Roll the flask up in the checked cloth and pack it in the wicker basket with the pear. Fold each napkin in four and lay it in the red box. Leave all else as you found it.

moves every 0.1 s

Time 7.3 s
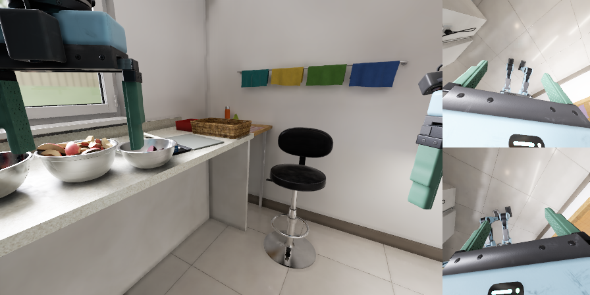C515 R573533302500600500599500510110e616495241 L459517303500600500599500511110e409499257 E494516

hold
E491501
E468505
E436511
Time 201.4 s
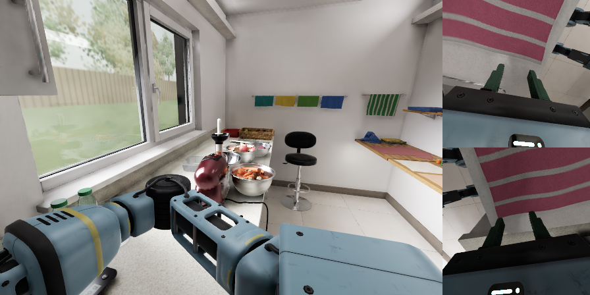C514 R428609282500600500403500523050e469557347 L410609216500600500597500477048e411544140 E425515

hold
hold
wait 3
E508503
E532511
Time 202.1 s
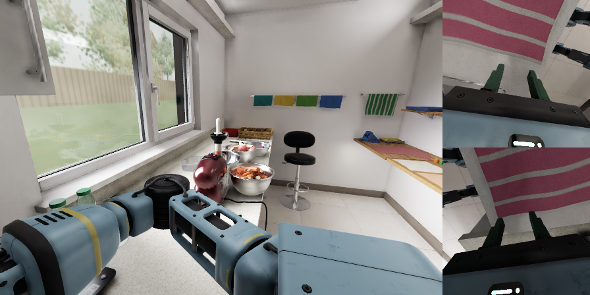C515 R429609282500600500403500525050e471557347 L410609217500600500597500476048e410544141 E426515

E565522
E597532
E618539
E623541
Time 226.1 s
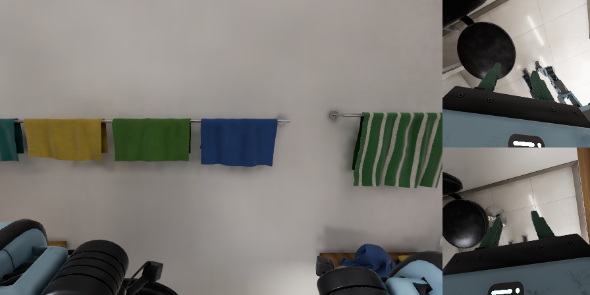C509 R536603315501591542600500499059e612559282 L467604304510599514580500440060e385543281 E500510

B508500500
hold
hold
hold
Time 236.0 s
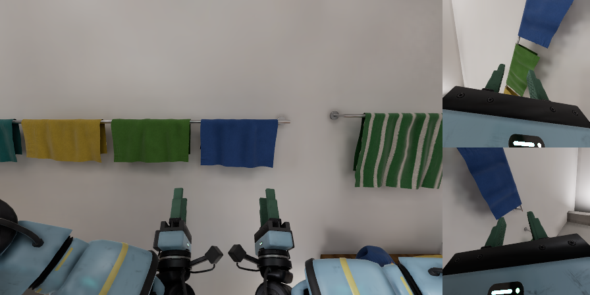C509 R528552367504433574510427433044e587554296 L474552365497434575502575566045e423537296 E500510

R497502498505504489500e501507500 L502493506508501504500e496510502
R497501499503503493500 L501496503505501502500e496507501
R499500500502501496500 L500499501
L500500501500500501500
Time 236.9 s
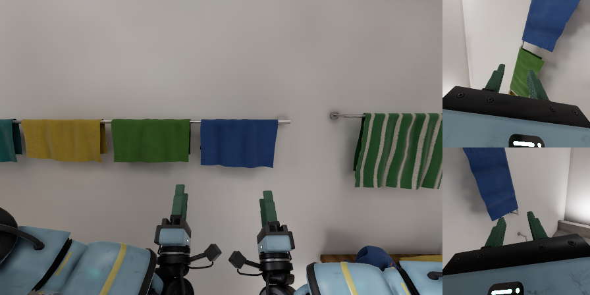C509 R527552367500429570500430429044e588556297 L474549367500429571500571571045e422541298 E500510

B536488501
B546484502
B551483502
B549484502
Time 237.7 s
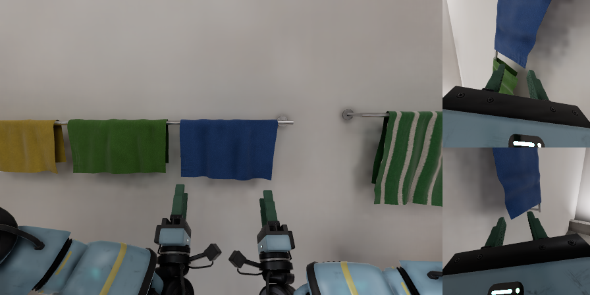C510 R527553367500430571500429430044e587555295 L474550367500430571500571570045e421540296 E500510

hold
hold
hold
hold
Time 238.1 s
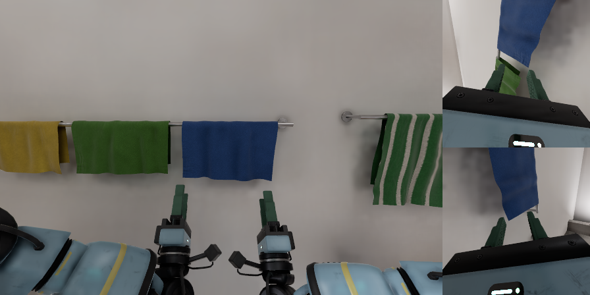C509 R527552367500429571500429429044e587556296 L474550367500430571500571570045e422540297 E500510

hold
hold
hold
hold
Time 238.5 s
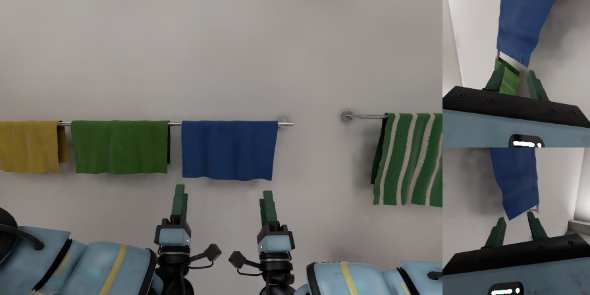C509 R527552367500429571500429429044e587556296 L474550367500430571500571570045e422540297 E500510

R501500504 L501500505
R502499509 L502499509e500508502
R503498515 L503499515e499514503
R504497519500501500500 L503498520500501500500e499516503
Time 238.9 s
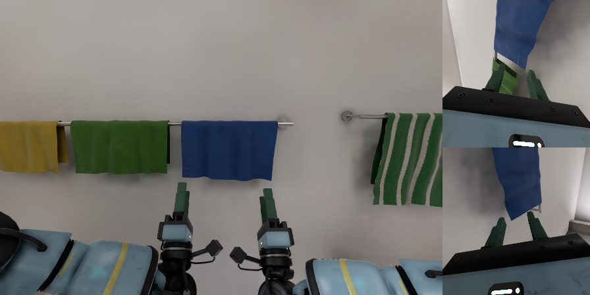C509 R528552371500429571500429429044e586556296 L475549371500429571500571571045e422544298 E500510

R504494519 L503496521e500515503
R504492517 L503494519e499514502
R503490514 L502493515e499512502
R501487511 L501490511
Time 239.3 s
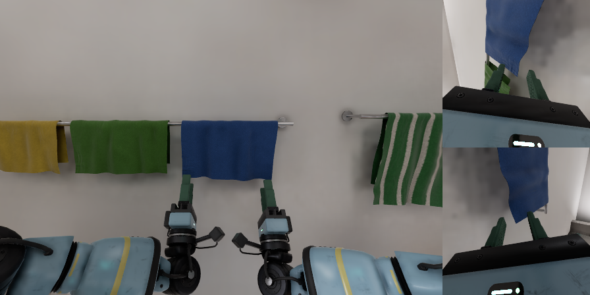C509 R530548378500429570500430429044e585555296 L476547379500429571500571571045e422549299 E500510

R500486509 L500487509
R500483507 L500482506
R500486503 L500485503
R500491501 L501491501
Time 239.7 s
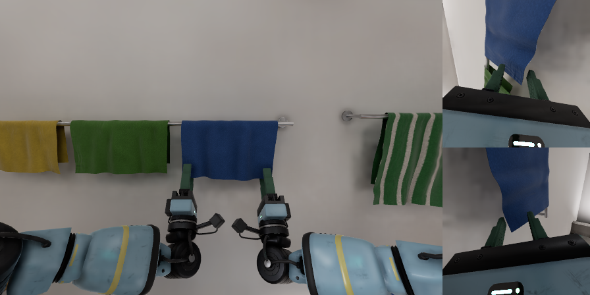C509 R530542381500429571500429429044e584552296 L477541382500430571500571570045e422547298 E500510

R500495501 L500495501
hold
L500500500
hold
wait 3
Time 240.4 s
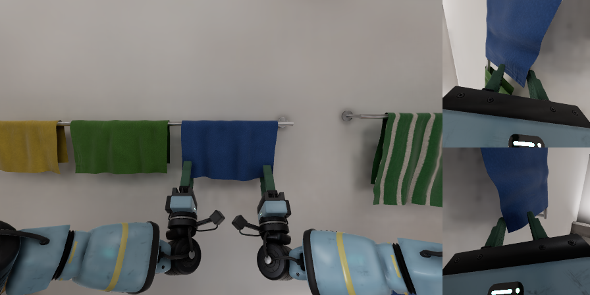C509 R530540381500429571499429429044e584552296 L477539382500430571500571570045e421547298 E500510

R500502500
R500503501 L500500501
R500504502 L500501503
R500503504 L500501504
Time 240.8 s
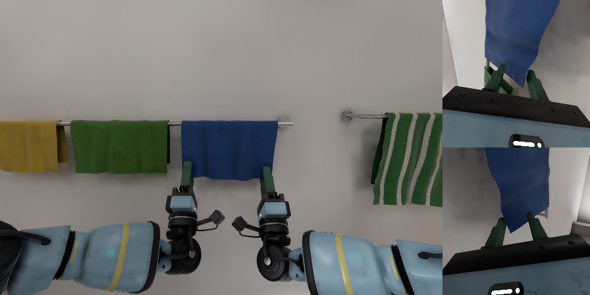C509 R530542382500429571500429429044e584553296 L477540383500430571500571570045e422547298 E500510

R500502505 L500501504
R500500504 L500500504
R500499503
R500499503 L500500501
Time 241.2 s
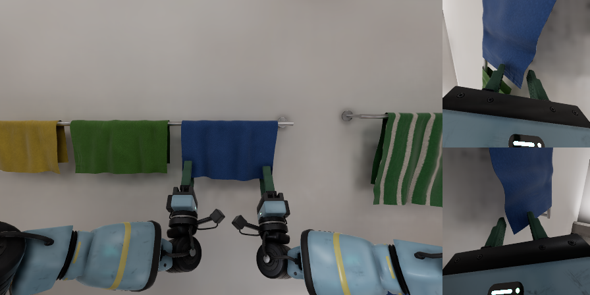C509 R530542384500429571499429429044e583553297 L477540384500430571500571570045e423548299 E500510

Re497497500
hold
R500499500
L500502500
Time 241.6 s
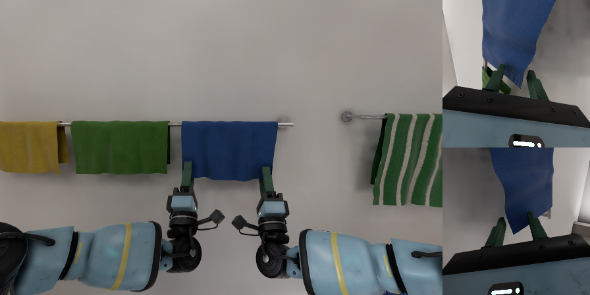C509 R530542384500429571500429429044e582553297 L477540385500430571500571570045e423548299 E500510

hold
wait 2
R500500500500500500490 L500500500500500500489
hold
hold
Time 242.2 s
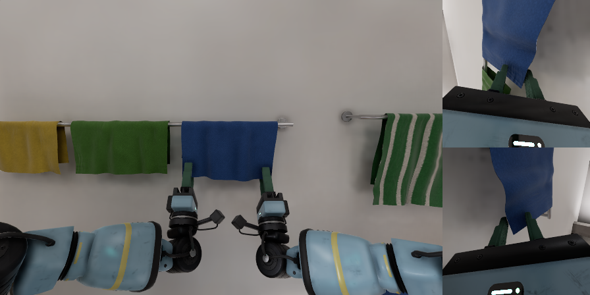C509 R530542384500429571500429429034e582553297 L477540384500430571500571570034e423548299 E500510

hold
R500500500500500500490 L500500500500500500490
hold
hold
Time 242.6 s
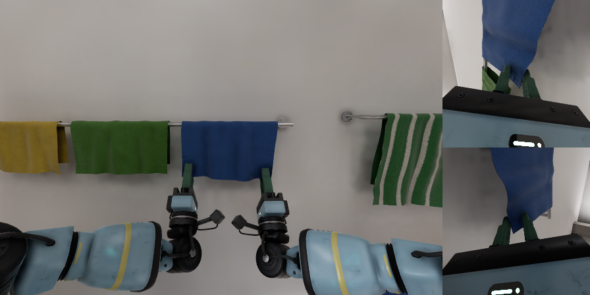C509 R530542384500429571500429429024e582553297 L477540384500430571500571570024e423548299 E500510

hold
hold
hold
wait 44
R500500500500500500490 L500500500500500500490
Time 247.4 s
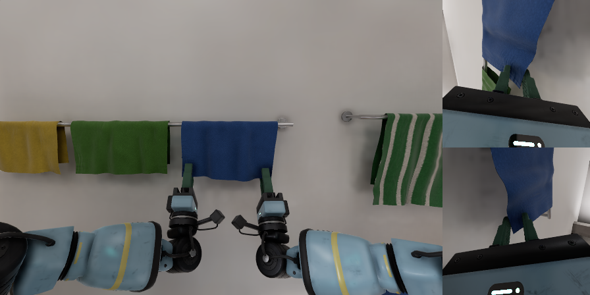C509 R530542384500429571500429429023e582553297 L477540384500430571500571570024e423548299 E500510

hold
hold
hold
hold
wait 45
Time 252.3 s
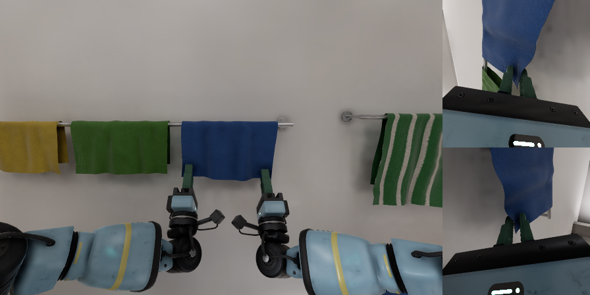C509 R530542384500429571500429429014e582553297 L477540384500430571500571570014e423548299 E500510

R500500500500500500493 L500500500500500500493
R500500500500500500493 L500500500500500500493
R500500500500500500495 L500500500500500500493
hold
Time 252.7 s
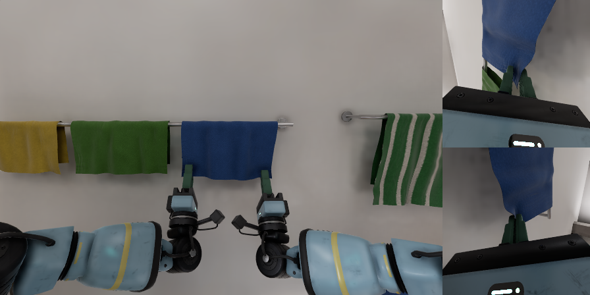C509 R530542384500429571500429429002e582553297 L477540384500430571500571570007e423548299 E500510

hold
L500500500500500500495
hold
hold
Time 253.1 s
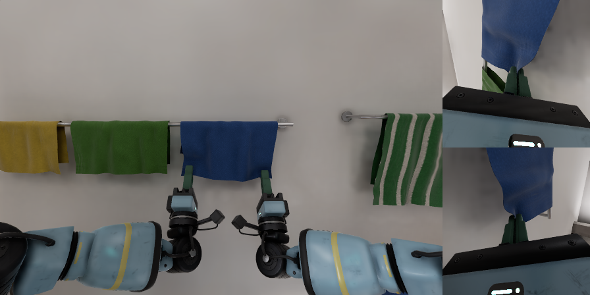C509 R530542384500429571500429429002e582553297 L477540384500430571500571570002e423548299 E500510

hold
hold
hold
hold
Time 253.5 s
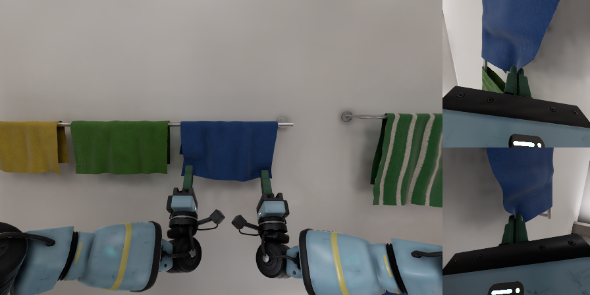C509 R530542384500429571500429429002e582553297 L477540384500430571500571570002e423548299 E500510

hold
hold
hold
hold
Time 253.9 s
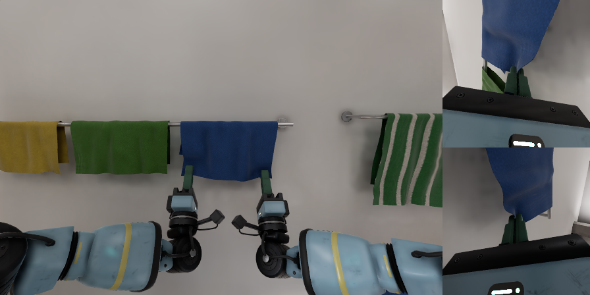C509 R530542384500429571500429429002e582553297 L477540384500430571500571570002e423548299 E500510

hold
hold
hold
hold
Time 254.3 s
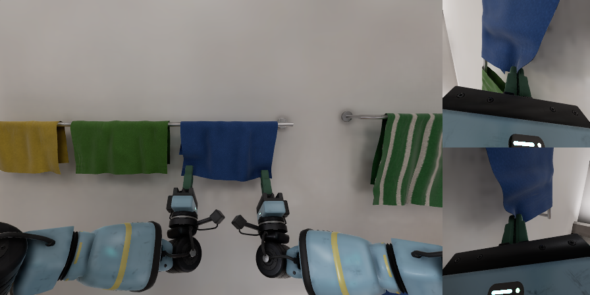C509 R530542384500429571500429429002e582553297 L477540384500430571500571570002e423548299 E500510

hold
R500499496499500500500 L500499496499500500500
R500497491498500500500 L500498491498500500500
R500494484496500500500 L500495484496500500500
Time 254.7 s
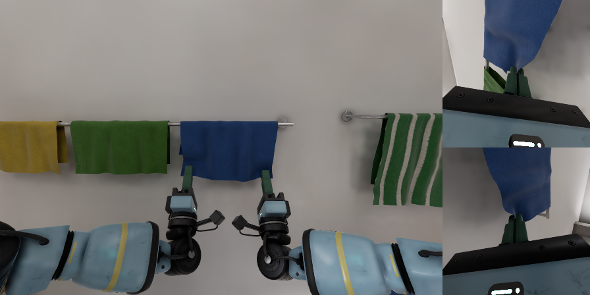C509 R530541382500431572499428431002e584552296 L477540382500431573500573569002e421547298 E500510

R500493478494500500500 L500493479494500500500e485483494
R500491477493500500500 L500491477493500500500e485481493
R500489477493500500500e516483491 L501490476492500500500e484482492
R500487478492500500500e515481490 L501488477491500500500e484481491
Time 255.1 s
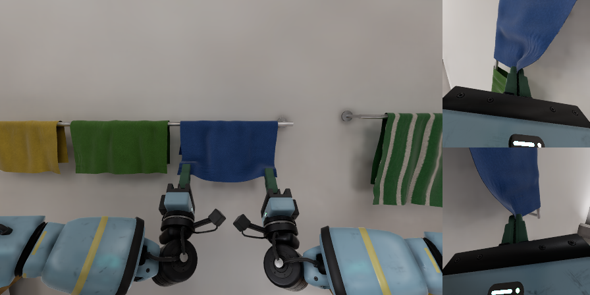C509 R530537371500439580500420439002e592546293 L477535371500440580500580560002e414539295 E500510

R500486479491500500500e515482490 L500486478491500500500e485481489
R499485479490500500500e514483489 L501485479490500500500e485481490
R500482480490500500500e512481489 L501482480490500500500e487479489
R500481481490500500500e507489492 L500481481489500500500e489479487
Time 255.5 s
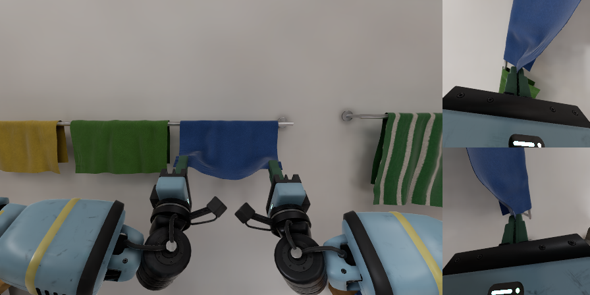C509 R530529362500452588500412452002e598537288 L477528362501453588500588547002e408530290 E500510

R499481483489500500500e509481488 L500482483489500500500e489481487
R500479486489500500500e507476487 L500480486489500500500e491481487
R500478488489500500500e505477487 L500478488489500500500e492480486
R501482491488500500500e505482488 L500482491488500500500e494482487
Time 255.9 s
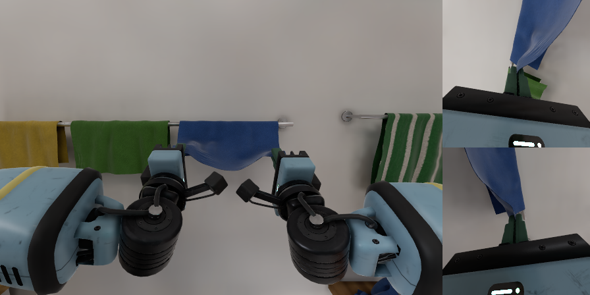C509 R529521356501468595500405468002e602529283 L477520356501469595500595531002e404522284 E500510

R500476491488500500500e504480487 L500477491488500500500
R500475491488500500500e502478486 L500475491487500500500
R500477492488500500500 L500477492487500500500
R500475493488501500500 L500474492487500500500
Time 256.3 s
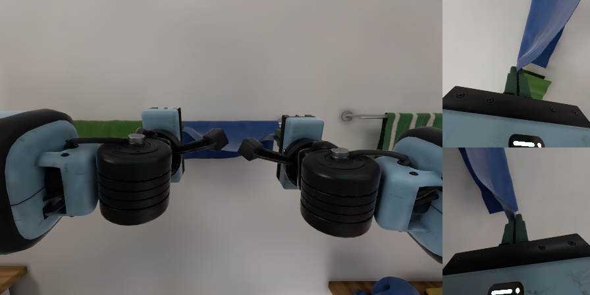C509 R529510352501485599500401485002e603520277 L477509352501488599500599512002e402514278 E500510

R500476493487501500500 L500476492487500500500
R500476492487500500500 L500476491488500499500e501491493
R500477491487500500500 L500477490488500500500e504494497
R500477490487500500500e495489494 L500477488487500500500e505496499
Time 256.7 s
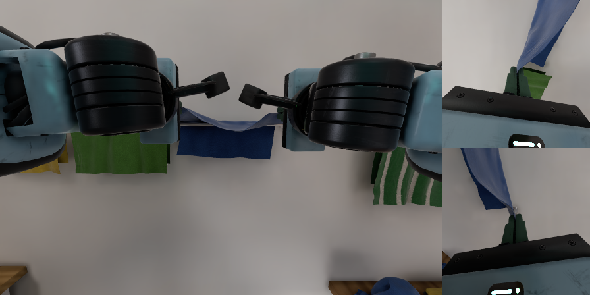C509 R529499348501505600500400505002e601512272 L477498348501507600500600493002e403509274 E500510

R500476488487500500500e493493498 L499476486487500500500e507493498
R500476485487500501500e490494501 L498476484486500500500e509490496
R499474481487500501500e487489499 L499473480486500500500e513490497
R499474480486500500500e484486497 L499474478486500500500e514488496
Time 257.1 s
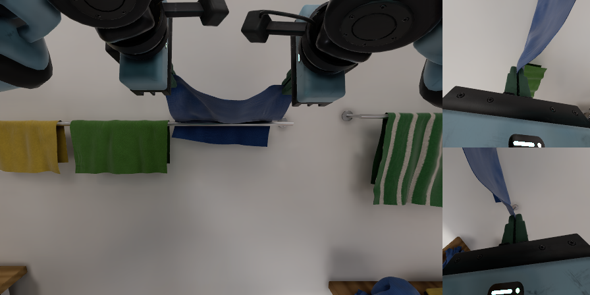C509 R529490342500522597501403522002e597508271 L476488341501525597500597475002e407505273 E500510

R498474479487500500500e481487499 L498476479487500500500
R498477480488501500500e480487498 L497478481488500500500
R497481483488501500500 L497484485489500500500
R497486487490500500500 L497489489492500500500
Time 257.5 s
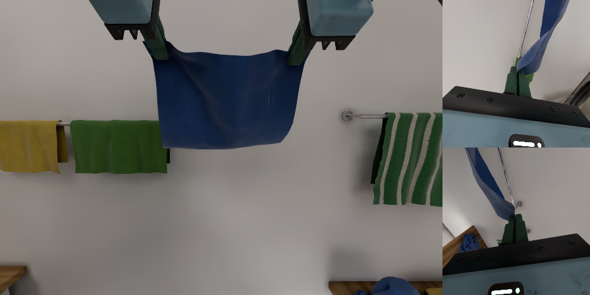C509 R528478332500543590501410543002e589502269 L475478332501545590500590455002e413499269 E500510

R497492492493500500500 L496495494494500500500
R496498497495501500500 L496500499495500500500
R495501499495501500500 L495503501496500500500
R494504500495501500500 L494505501496501500500
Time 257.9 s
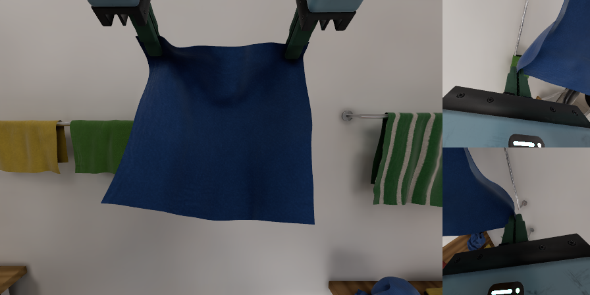C509 R526478331501550586501414550002e584499269 L473478331501551586499586449002e414498269 E500510

R493505499496502500500 L493506501496502500500
R491507499497503500500 L492507502496503500500
R490509500496503500500 L491509503496503501500
R489512501496504500500 L490511503497504501500
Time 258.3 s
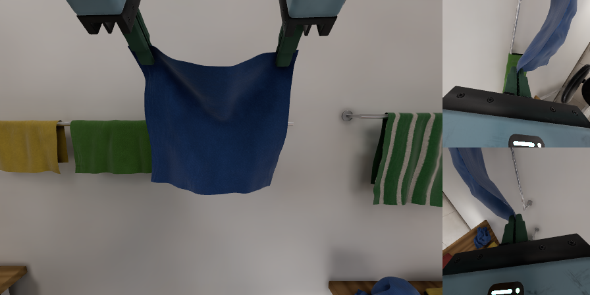C509 R522481331504555584503416555002e579498270 L470481332504555583497583445002e411500270 E500510

R488513501497504501500 L490513504497505500500
R487515500497505501500e489497500 L488516506497505500500
R486518500497505500500e488496499 L487518507497505500500
R484520499497505500500 L487520508497505500500
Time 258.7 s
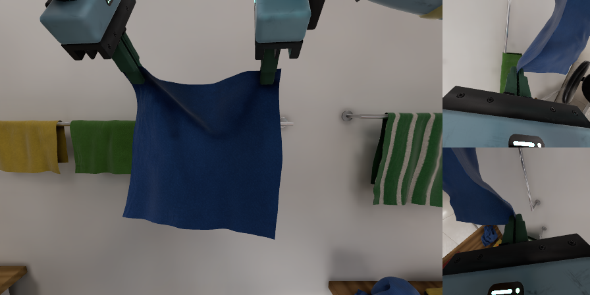C509 R516489331511559580508419558002e574497270 L464489335511559580492580441002e403505272 E500510

R483523500497506500500 L486523509497506501500
R482526501497507501500 L485526511498507501500
R481529501498507501500 L484529513498507500500e477520502
R480532501498507500500 L483531514498507500500
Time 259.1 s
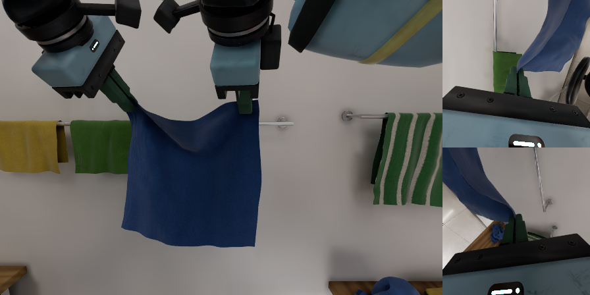C509 R508501331518562576515421560002e567500274 L458501340519562576485579440002e394514274 E500510

R480534501498507500500 L483534516498507500500
R479538501498508500500 L483538518498508500500
R479541501498508501500e478510509 L482541520498508501500
R478544501499508501500e477507505 L481543521499508501500
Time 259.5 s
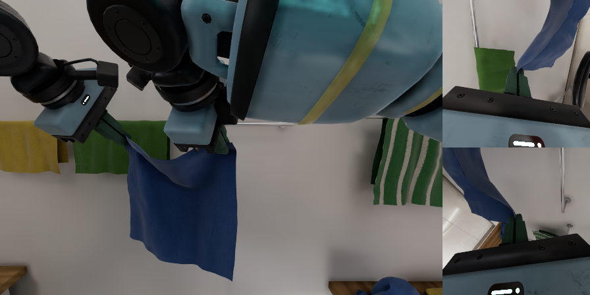C509 R499518332527564572523423560002e558504278 L450518348527564572477577440002e384527274 E500510

R479542501499508500500e478507503 L483542521499508500500
R484533501499506500500e481506503 L487532516500506500500
R490522501500504500500 L491521511500504500500
R496511500 L497510505
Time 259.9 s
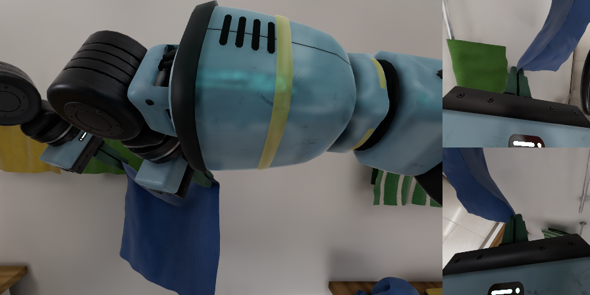C509 R492531332533564569527423558002e550507280 L445531355533564569473577442002e378537274 E500510

hold
hold
L500500500
hold
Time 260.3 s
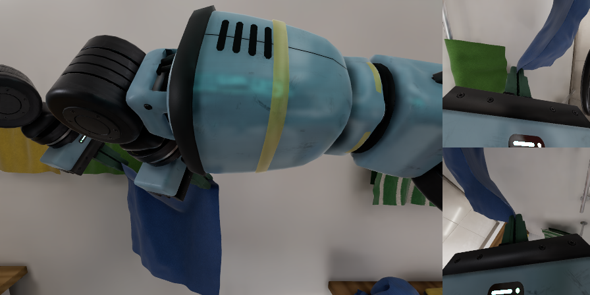C509 R492531332533564569527423558002e549507280 L445531355533564569473577442002e378538274 E500510

hold
hold
hold
hold
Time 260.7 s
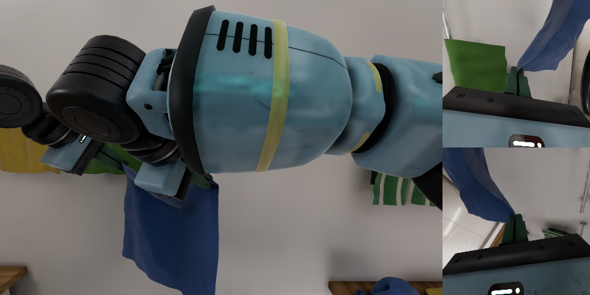C509 R492531332533564569527423558002e549507280 L445531355533564569473577442002e378538274 E500510

hold
hold
hold
hold
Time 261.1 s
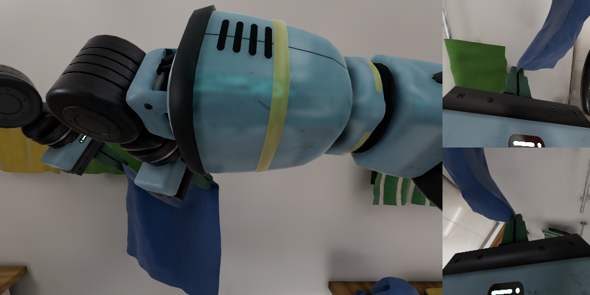C509 R492531332533564569527423558002e549507280 L445531355533564569473577442002e378538274 E500510

hold
hold
hold
hold
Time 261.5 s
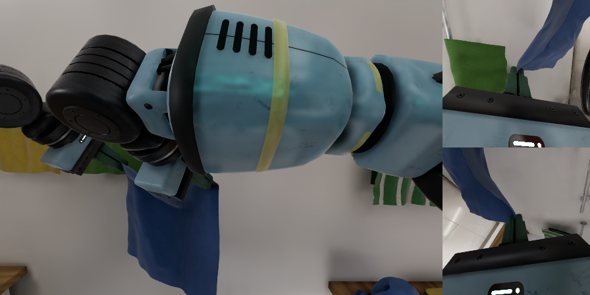C509 R492531332533564569527423558002e549507280 L445531355533564569473577442002e378538274 E500510

hold
hold
hold
hold
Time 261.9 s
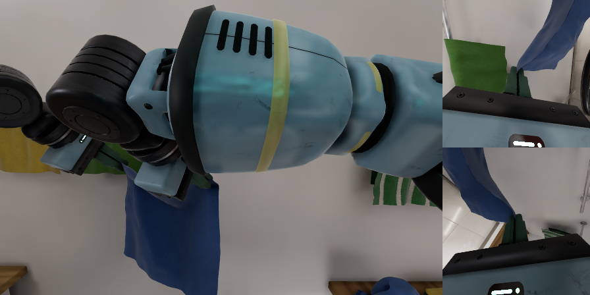C509 R492531332533564569527423558002e549507280 L445531355533564569473577442002e378538274 E500510

hold
hold
hold
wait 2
E502504
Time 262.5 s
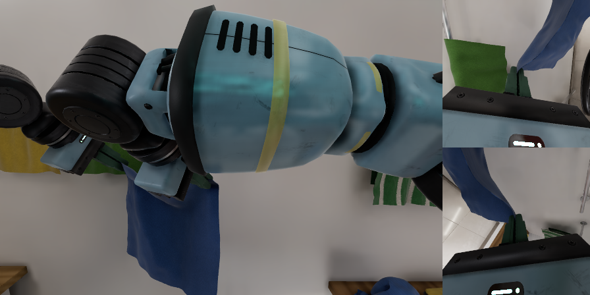C509 R492531332533564569527423558002e549507280 L445531355533564569473577442002e378538274 E500510

E509523
E521553
E531579
E535588
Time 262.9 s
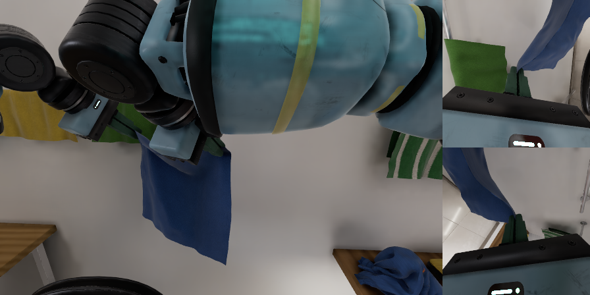C517 R498528332537564568530423556002e552504277 L452528357536564567470577443002e381535280 E503518

E529573
hold
hold
hold
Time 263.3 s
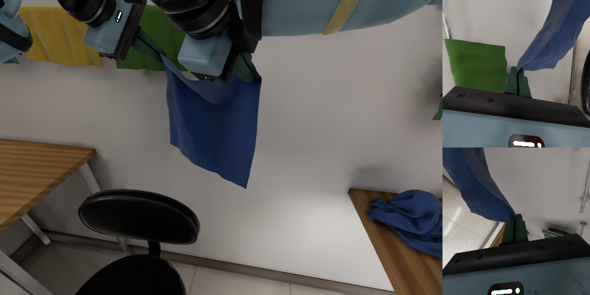C534 R511521333544564563537423552002e558497271 L468521363544564562463577447002e388527295 E510535

hold
hold
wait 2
B499501500
B498504502
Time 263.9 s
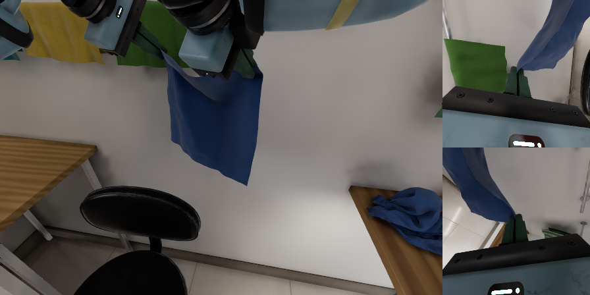C534 R511521333545564562537423552002e558496271 L468521363544564562463577448002e388527295 E510535

B495510504
B492516507
B489521509
B486525511
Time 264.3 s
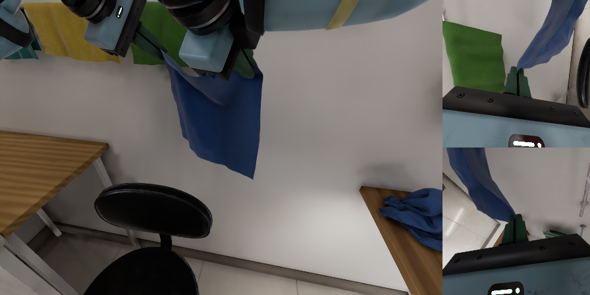C534 R511521333545564562537423552002e559497271 L468521363544564562463577448002e390527296 E510535

B484529512
B483532513
B482534514
B481535515
